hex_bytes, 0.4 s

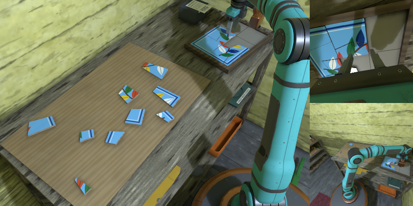R 373 793 1154, 0 100 0, 67 0 74, 51. Camera 856, 0 76 65, 100 0 0

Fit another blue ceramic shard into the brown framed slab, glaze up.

8067F37E98057FA80088F
